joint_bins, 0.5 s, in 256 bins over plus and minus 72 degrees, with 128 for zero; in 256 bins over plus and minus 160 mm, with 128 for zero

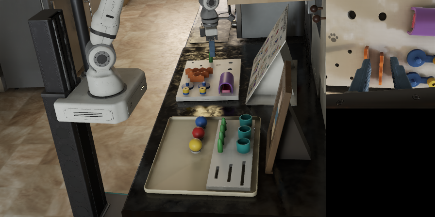R joints -27 19 115 0 47 13, 466 212 137, 0 0 -100, 24 -97 0, 30. Torso joints 563. Base. Camera 871 -1664 939, -29 83 -48, 96 27 -11

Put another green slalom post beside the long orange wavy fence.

155 127 131 128 126 88 71 128 128 128 128
